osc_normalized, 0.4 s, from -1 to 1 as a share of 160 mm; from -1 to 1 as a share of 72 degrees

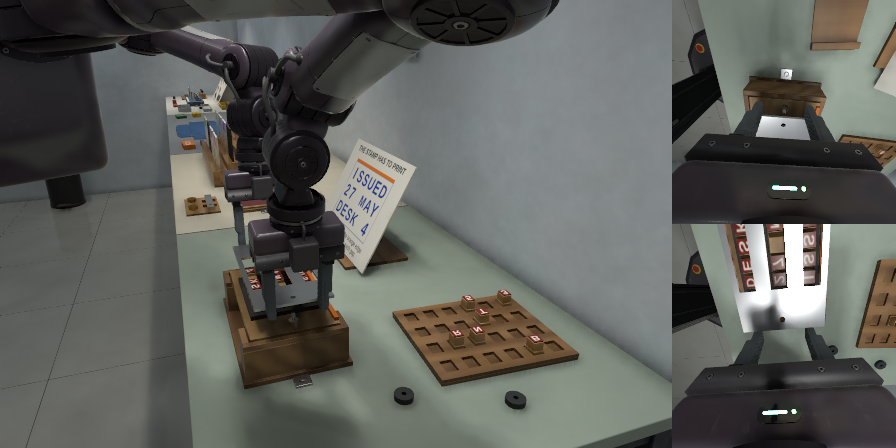R 296 -212 874, 4 10 -99, 91 -41 0, 60. L 393 4 876, -6 -9 -99, 91 -42 -1, 60. Base. Camera -52 -665 1203, 63 69 -36, 73 -68 -1

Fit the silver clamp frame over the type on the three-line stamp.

[0.005, 0.012, -0.068, -0.005, 0.000, -0.006, -0.09, 0.009, 0.010, -0.072, 0.000, 0.000, 0.000, -0.09, 0.000, 0.000, 0.000]
